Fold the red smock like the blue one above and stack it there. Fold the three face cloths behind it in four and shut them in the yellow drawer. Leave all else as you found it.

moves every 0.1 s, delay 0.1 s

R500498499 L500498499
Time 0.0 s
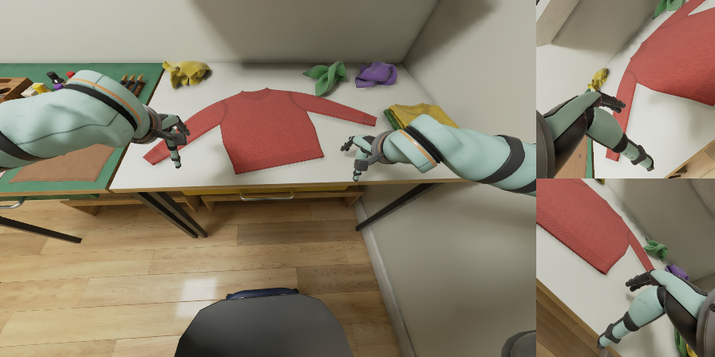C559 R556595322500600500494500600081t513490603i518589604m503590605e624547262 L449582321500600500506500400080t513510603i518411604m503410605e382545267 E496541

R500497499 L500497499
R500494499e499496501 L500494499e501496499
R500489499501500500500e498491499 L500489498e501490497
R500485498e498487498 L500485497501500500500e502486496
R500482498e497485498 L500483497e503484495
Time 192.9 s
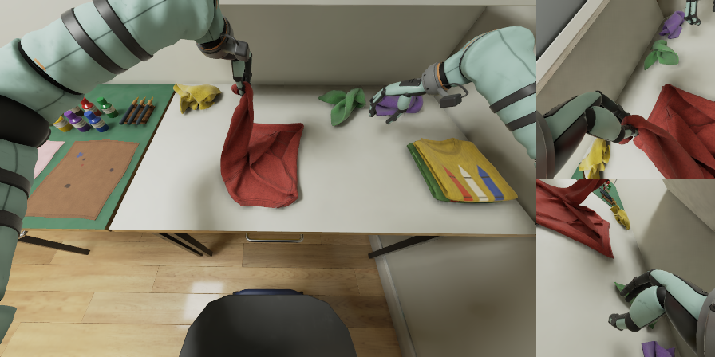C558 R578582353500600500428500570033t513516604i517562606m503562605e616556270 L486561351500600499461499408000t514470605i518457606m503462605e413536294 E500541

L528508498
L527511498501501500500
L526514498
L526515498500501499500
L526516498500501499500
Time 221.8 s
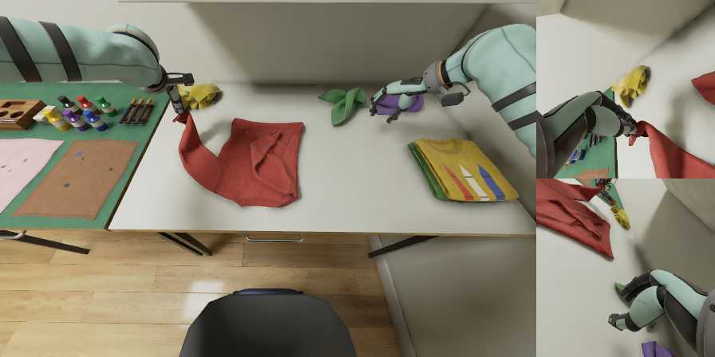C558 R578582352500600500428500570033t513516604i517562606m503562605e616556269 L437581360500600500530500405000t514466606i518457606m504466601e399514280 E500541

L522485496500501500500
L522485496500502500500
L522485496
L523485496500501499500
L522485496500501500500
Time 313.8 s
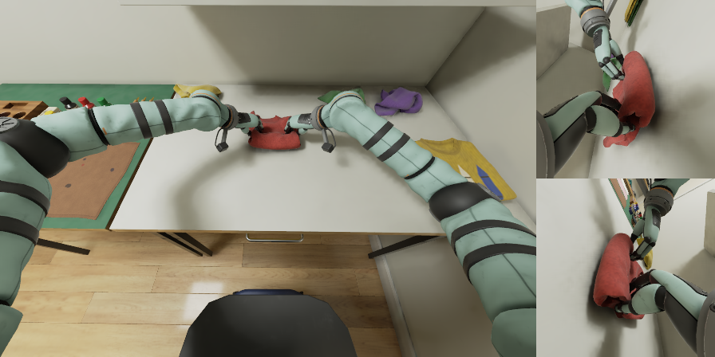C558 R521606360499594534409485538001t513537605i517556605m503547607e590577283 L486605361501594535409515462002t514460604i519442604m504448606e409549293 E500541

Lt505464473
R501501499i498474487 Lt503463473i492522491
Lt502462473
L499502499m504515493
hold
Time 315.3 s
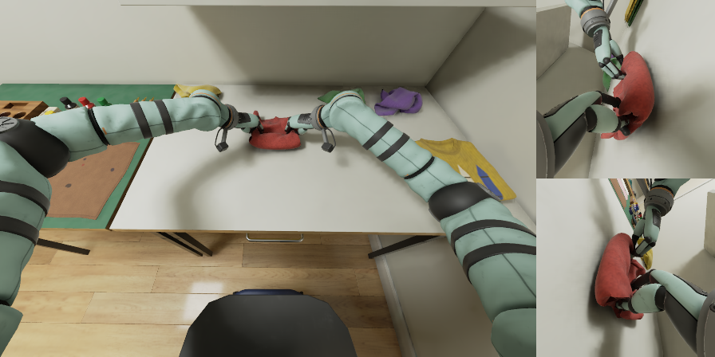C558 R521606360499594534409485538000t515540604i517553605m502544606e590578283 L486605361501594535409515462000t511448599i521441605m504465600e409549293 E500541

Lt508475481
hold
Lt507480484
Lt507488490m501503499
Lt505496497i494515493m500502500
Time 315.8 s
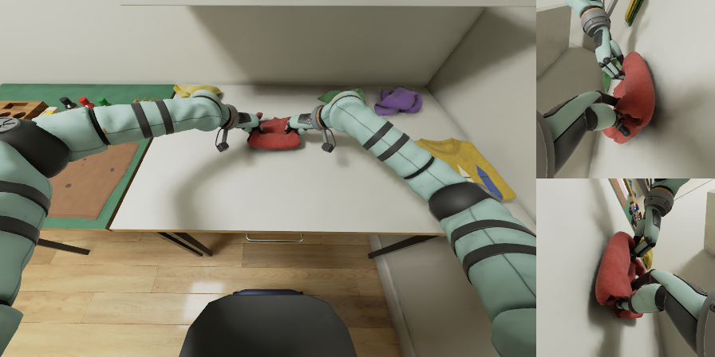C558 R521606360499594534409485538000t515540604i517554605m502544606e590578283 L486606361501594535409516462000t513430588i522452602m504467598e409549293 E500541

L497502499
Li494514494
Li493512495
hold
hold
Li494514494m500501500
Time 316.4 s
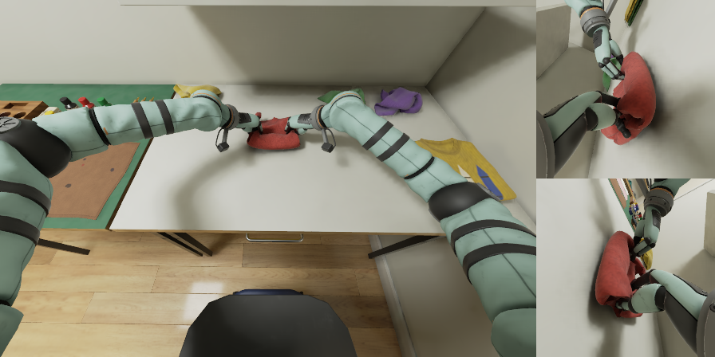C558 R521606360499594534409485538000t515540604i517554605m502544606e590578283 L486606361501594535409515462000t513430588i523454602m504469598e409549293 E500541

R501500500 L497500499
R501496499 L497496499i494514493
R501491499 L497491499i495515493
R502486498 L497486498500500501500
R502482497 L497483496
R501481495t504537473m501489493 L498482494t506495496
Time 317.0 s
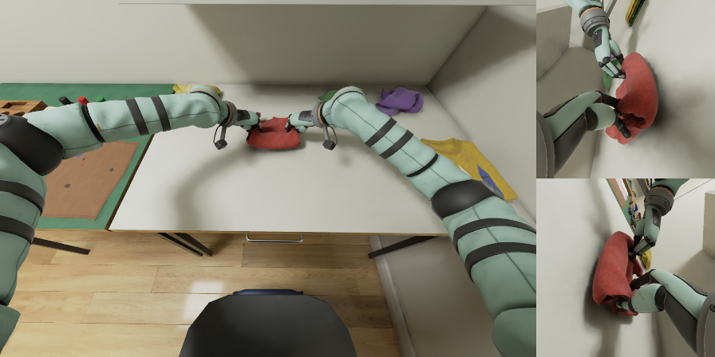C558 R522603359500594534409486538000t516541604i517554605m503539604e591576283 L485602360501594534409515462000t512431588i521454602m504469598e408547292 E500541

R500482494m501494496 L498482494i497516492
R500482493 L499483493
R501483492 L499484491
R500483491 L499484490
R500483490 L500484490
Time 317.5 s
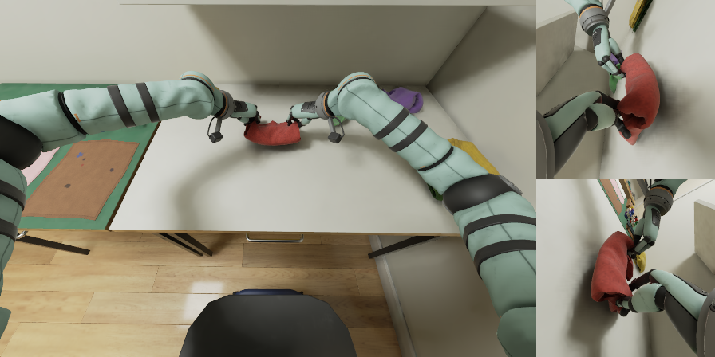C558 R522594356500594534409486538000t516543603i517555605m504531599e594571284 L485594357500594535409514462000t511431588i519453602m504469598e405542291 E500541

R501484491 L500485490
R501486492 L500486491
R501487492 L500488493
R500490494 L500491494
R500494497
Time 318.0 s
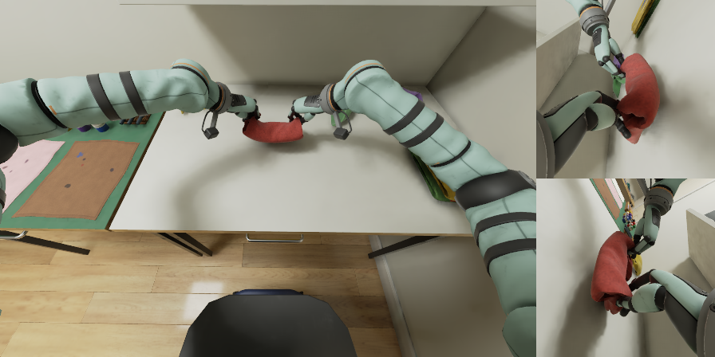C558 R522587352500594534409486538000t516543603i517555605m504531599e597568283 L485586353500594535409514462000t511431588i519453602m504470598e403538289 E500541

hold
hold
hold
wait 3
R500496499 L499496498
R500488498e498489499 L499488498e502498498
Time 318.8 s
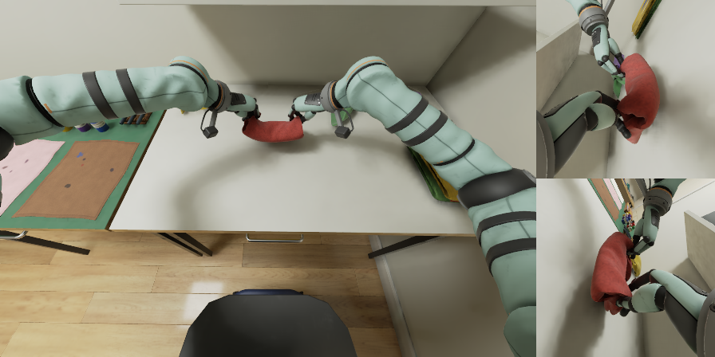C558 R522586352500594534409486538000t516543603i517555605m504531599e597567283 L485586352500594534409514462000t511431588i519453602m504470598e402537289 E500541

R500479498501500500500e498476495 L500479498501500500500e503494495
R501473497e497469494 L500473497e505490494
R501471497e496469495 L499472497e506489494
R500475499e494473495 L500477498e506490495
R500480500e493476495 L499481500e507490495
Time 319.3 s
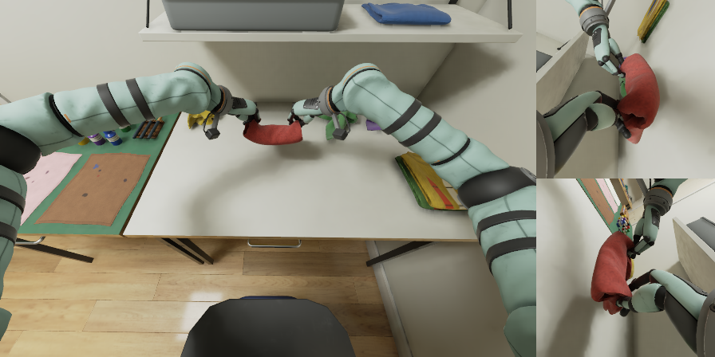C554 R522585359500594535409485538000t516543603i517555605m504531599e596565289 L485585360500594535409515462000t511431588i519453602m504470598e404544294 E500541

R500481500e493477495 L499482500e507489495
R500481499e493478495 L499481499e507489495
R500482499e493479495 L500482499e507490495
R500483499e493479496 L499483499e508492495
R500487499e492482495 L499487500e509495495
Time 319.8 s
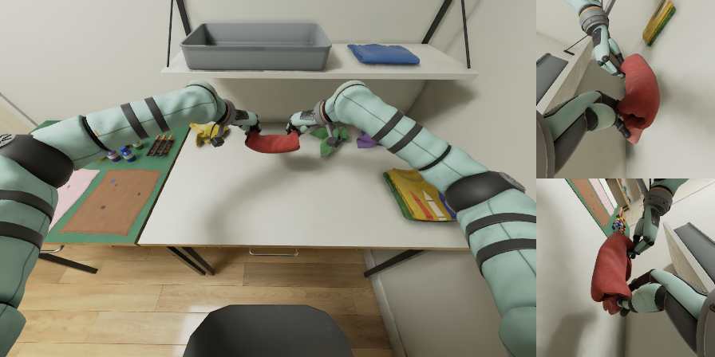C551 R522590367500594535409485538000t516543603i517555605m504531599e593566293 L485590367500594535409515462000t511431588i519453602m504470598e407552298 E500541

R500494500499500500500e493490497 L500496500e508502497
R500500500 L499501500499500500500e505506499
L499502500
hold
hold
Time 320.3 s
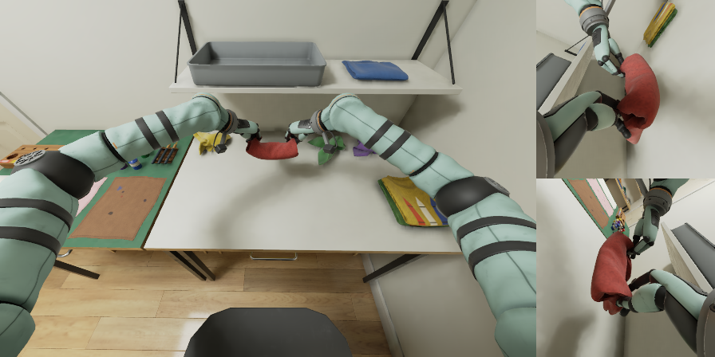C550 R522594370499594534409486538000t516543603i517555605m504531599e592568294 L485594370501594534409514462000t511431588i519453602m504470598e409557299 E500541

hold
hold
R500489493 L500489493
R500480488 L500480488
R500474485 L499474485
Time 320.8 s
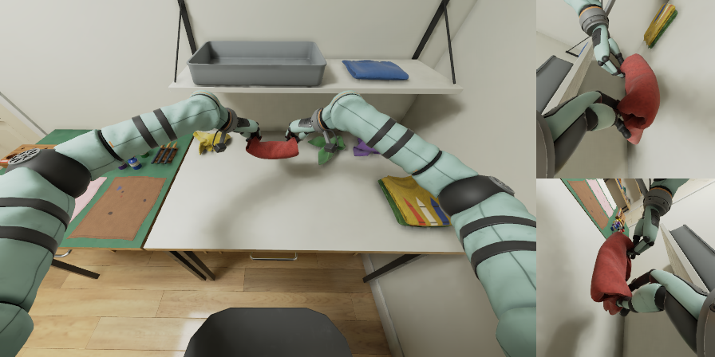C550 R522591368500594534409486538000t516543603i517556605m504531599e593568294 L485591368501594534409514462000t511431588i519453602m504470598e408556298 E500541

R500471483 L500471482
R500468481 L500468481
R500466481 L500466481
R500465482 L500465483
R500464484500500500500 L500465485500500501500
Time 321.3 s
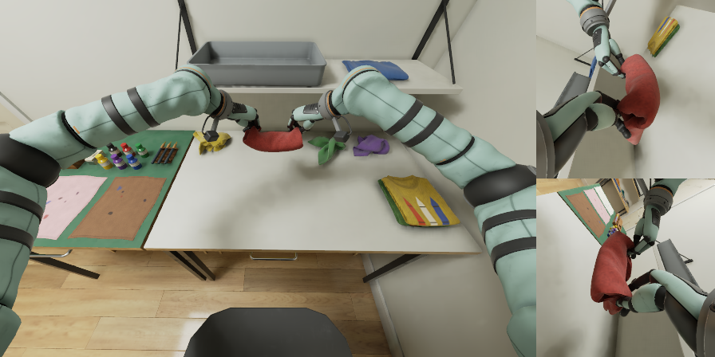C550 R522575359499594534409486538000t516543603i517556605m504531599e598559293 L485575360500594535409515462000t511431588i519453602m504470598e403547297 E500541

R500463489501500500500 L500464489501500501500
R500462492502500500500 L500463492502500500500
R500461494 L500462494502500500500
R500461496502500500500 L500461496502500500500
R500461497 L500461497502500500500
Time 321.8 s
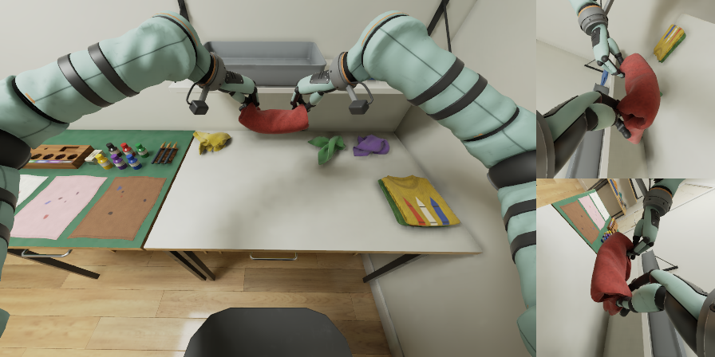C550 R522555355500593537409485538000t516543603i517556605m504531599e599548293 L485555355500593537409515462000t511431588i519453602m504470598e402536295 E500541

R500462498502500499500 L500462497502500500500
R500462499503500499500 L499462499502500500500
R500462500503501500500 L499463500503500501500
R500463503503500500500 L500463503503500501500
R500465507503500500500 L500464508503500500500
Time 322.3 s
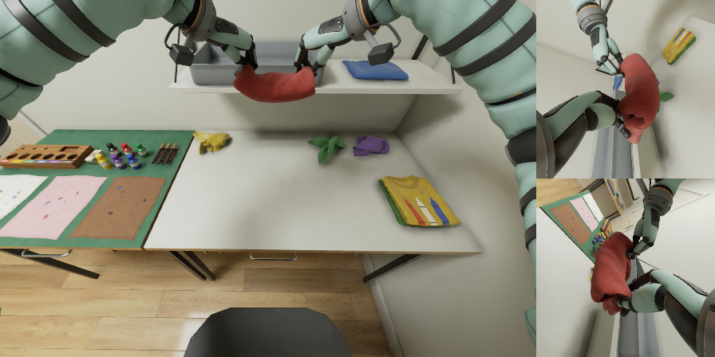C550 R522535355500591541409484538000t516543603i517556605m504531599e596536294 L485535356499591541409516463000t511431588i519453602m504470598e405526295 E500541

R500466512503500500500 L500466512503500500500
R500468515504500500500 L499468515504500500500
R501470516504501500500 L499470516504499500500
R500471515504501500500i500471486 L499471515504499500500
R500475513504500500500 L500474513504500500500
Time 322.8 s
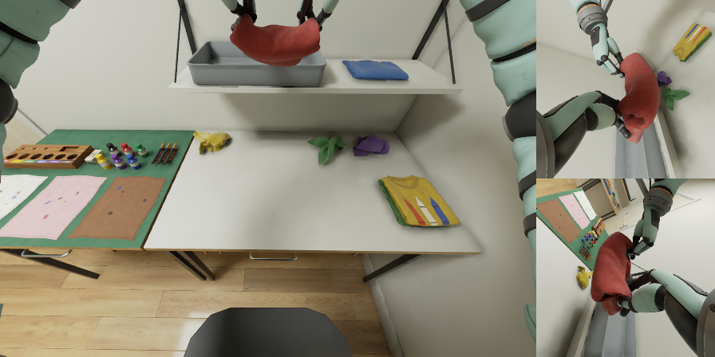C550 R522518363500589545409481537000t516543603i517556605m504531599e587526296 L485518364499589546409518463000t511431588i519453602m504470598e414519296 E500541

R500479510503500500500 L500479510503500500500
R500487505 L499488505
hold
hold
hold
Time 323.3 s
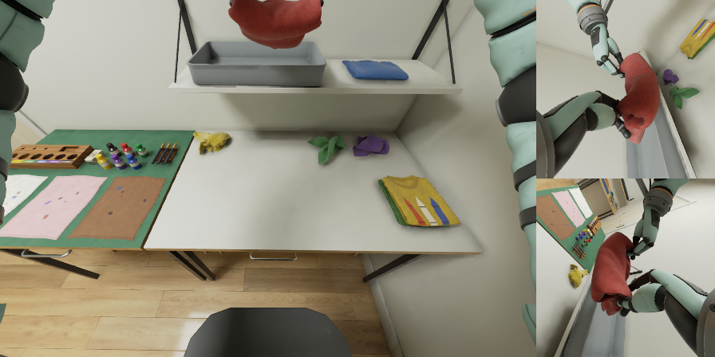C550 R522511368500588548409480536000t516543603i517556605m504531599e581521297 L485511368500588548409520464000t511431588i519453602m504470598e420515297 E500541

hold
hold
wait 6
B502498499
B507492497
R502499500 B515483493
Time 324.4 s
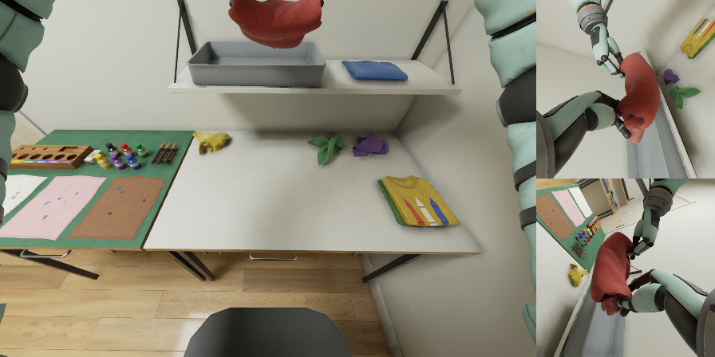C550 R522511368500588548409480536000t516543603i517556605m504531599e581522298 L485511368500587549409520464000t511431588i519453602m504470598e420515297 E500541

B523473489
B530465486
B535459483
B539455481
B540453481
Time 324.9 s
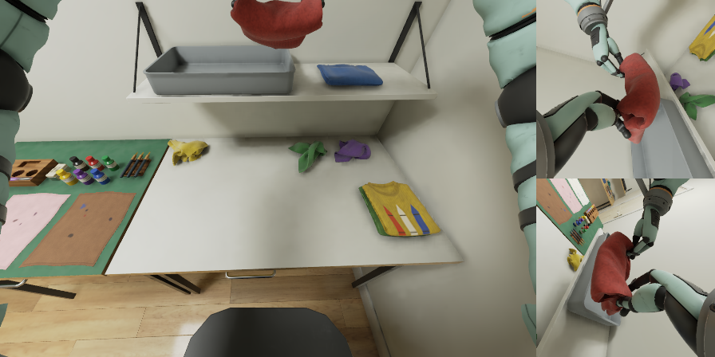C550 R522511368500588548409480536000t516543603i517556605m504531599e578522296 L486511369500588548409519464000t511431588i519454602m504470598e418515294 E500541

B539454481
B536457482
B532463484
B527469487
B520477491
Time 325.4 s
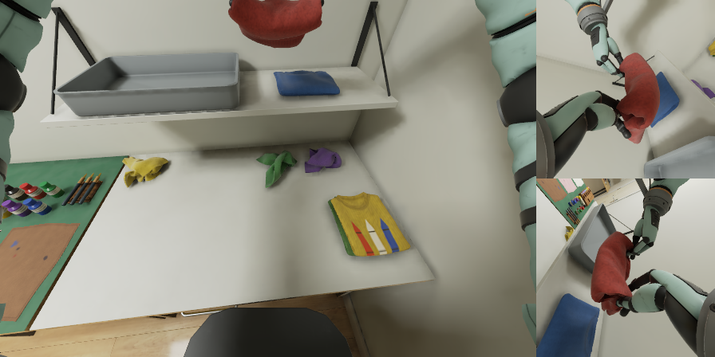C550 R522511367500588548409480536000t516543603i517556605m504531599e578521295 L485511368499588548409519464000t511431588i519454602m504470598e417515294 E500541

B512487495
hold
L494497495
hold
hold
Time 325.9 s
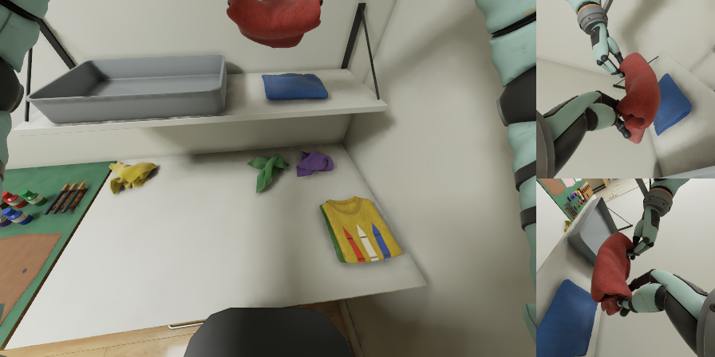C550 R521510367500588548409480536000t516543603i517556605m504531599e581521297 L485511368500587549409520464000t511431588i519454602m504470598e420515296 E500541

hold
hold
hold
hold
hold
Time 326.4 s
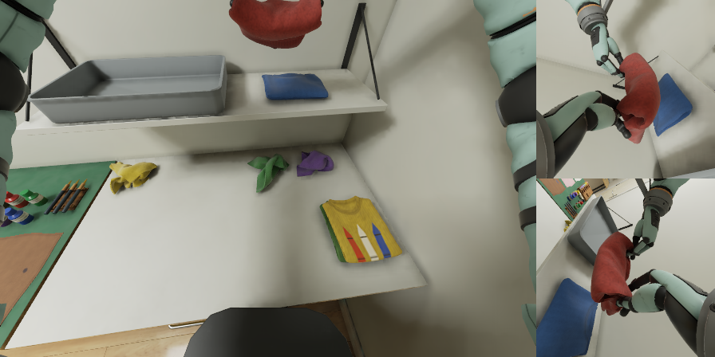C550 R522511368500588548409480536000t516543603i517556605m504531599e581521297 L485511368499588548409519464000t511431588i519454602m504470598e420515296 E500541

hold
hold
hold
hold
hold
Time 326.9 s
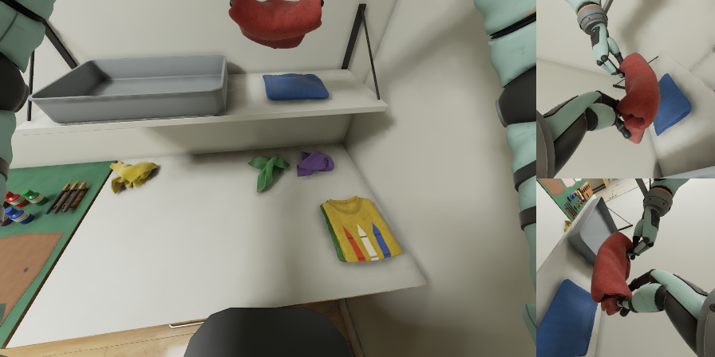C550 R522511368500588548409480536000t516543603i517556605m504531599e581521297 L485511368500588548409520464000t511431588i519454602m504470598e420515297 E500541

hold
R503500502 L503501502
R507503507501499500500 L507503506501499500500
R511506511 L511505509
R513506513502499500500 L513506511502499500500
R513506513502499500500 L513506512
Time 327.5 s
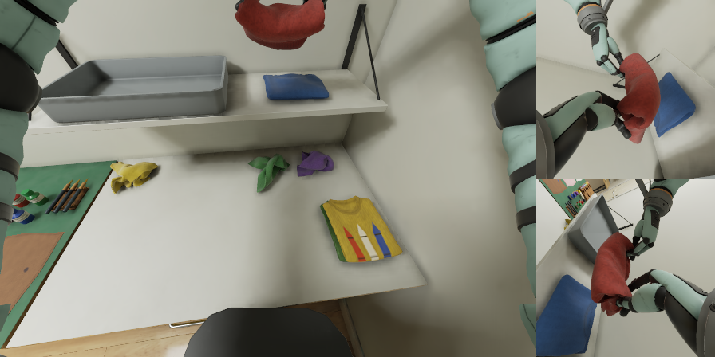C550 R524513371499587549408480535000t516543603i517556605m504531599e581523298 L488513371499587549409520463000t511431588i519454602m504470598e424516298 E500541

R513507513502499500500 L512506512502499500500
R513507514502499500500 L512506512503498500500
R512507514502499500500 L512507512
R511508513503499499500 L511509511502499500500
R510510513503499499500 L510510511503499500500
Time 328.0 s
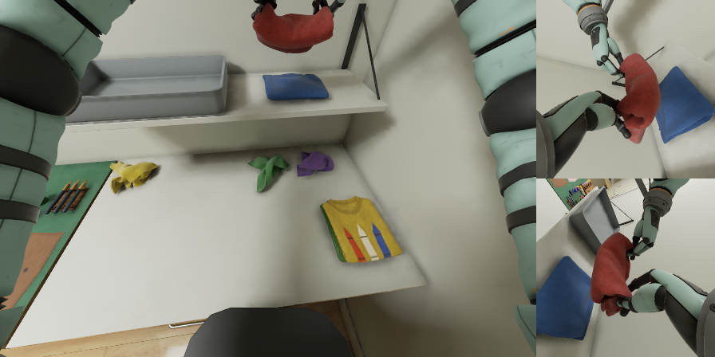C550 R532517380498586551408478532000t516543603i517556605m504531599e580526299 L495517379498586551410521462000t511431588i519454602m504470598e433518300 E500541

R507512512502499500500 L507512511502499500500
R505514512501499500500 L505514510502499500500
R504515512501499500500 L503515510502498500500
R503516511502499500500 L502516509502498500500
R502515510502499500500 L502516509502499500500
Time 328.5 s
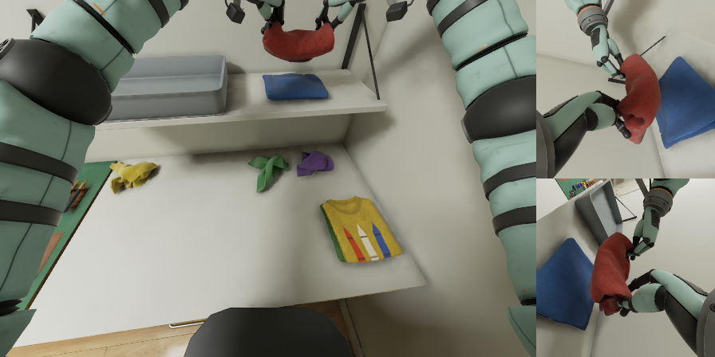C550 R536525388496584554407478528000t516543603i517556605m504531599e578530301 L499525386497584554411522460000t511431588i519454602m504470598e438522302 E500541

R502514509502499500500 L502514508502499500500
R502512507 L501512506
R501509505 L501509504
R501505502501500500500 L500504501
R500500499
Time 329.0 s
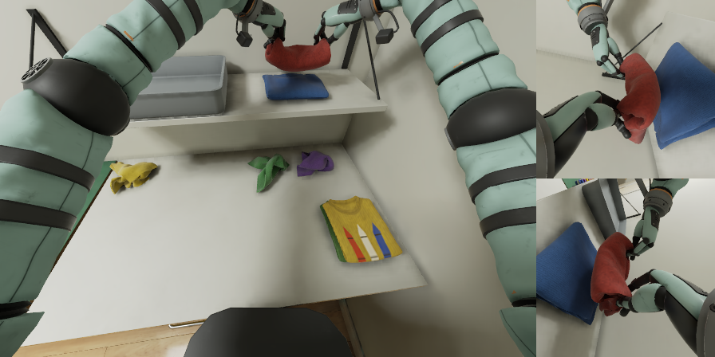C550 R537533394495583556406477526000t516543603i517556605m504531599e576534302 L501534392496583556412523459000t511431588i519454602m504470598e441526303 E500541

hold
hold
hold
L499499498
L499499498
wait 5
R500502496499500499500 L499502496
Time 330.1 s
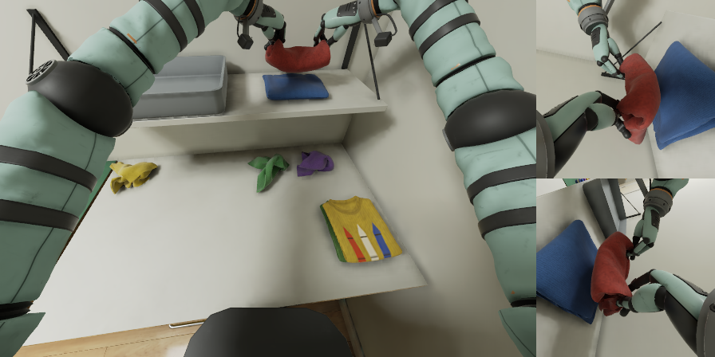C550 R537534394495582556406477526000t516543603i517556605m504531599e576535302 L501534392496583556412523459000t511431588i519454602m504470598e441527304 E500541

R500505494 L499505494499500500500
R499506493498500500500 L499506493498500500500
R500507492497500500500 L499507492497500500500
R501509492497500499500 L499509492497500500500
R500510492496500499500 L500510492497500500500
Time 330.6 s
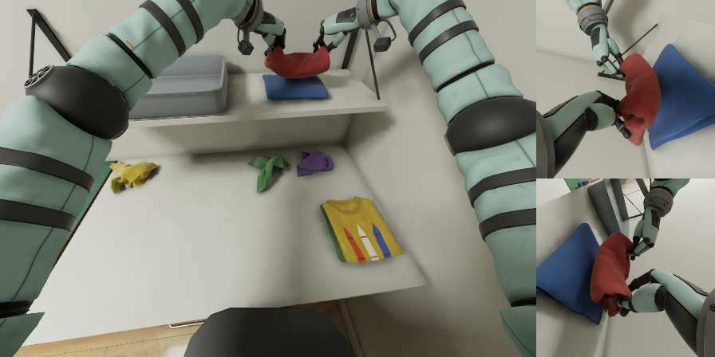C550 R537537392496584554406478527000t516543603i517556605m504531599e579537302 L501537390496584554412522458000t511431588i519454602m504470598e439528304 E500541

R500509492495500500500 L499510492495500500500
R500509492493500500500 L499509492493500499500
R500509493492500499500 L500509493492500499500
R500508494492500499500 L500509494492500500500
R500507494493500499500 L500507494494500500500
